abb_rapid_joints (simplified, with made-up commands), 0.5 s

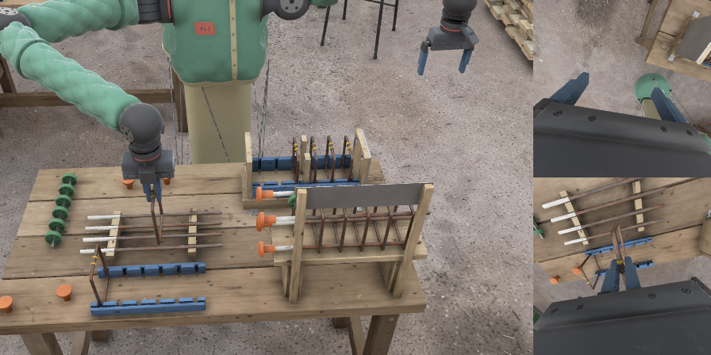R joints 109 36 -107 85 -74 85 -131, 886 -195 241, 0 1 -100, 5 100 1, 11. L joints 13 105 0 114 108 -95 23, 556 605 330, 0 0 -100, 0 -100 0, 110. Torso joints 611. Base. Camera 1837 -66 1154, -73 10 -68, 13 99 2
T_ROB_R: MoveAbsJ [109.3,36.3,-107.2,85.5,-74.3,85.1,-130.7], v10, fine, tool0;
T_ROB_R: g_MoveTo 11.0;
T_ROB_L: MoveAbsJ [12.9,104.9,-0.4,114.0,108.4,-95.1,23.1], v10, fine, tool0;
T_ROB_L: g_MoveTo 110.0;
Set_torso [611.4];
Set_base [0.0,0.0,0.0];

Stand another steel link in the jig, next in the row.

T_ROB_R: MoveAbsJ [113.5,33.7,-105.3,94.9,-70.9,85.9,-119.0], v300, fine, tool0;
T_ROB_R: g_MoveTo 0.0;
T_ROB_L: MoveAbsJ [12.8,105.0,-0.3,114.0,108.4,-95.1,23.1], v10, fine, tool0;
Set_base [0.0,0.1,0.0];
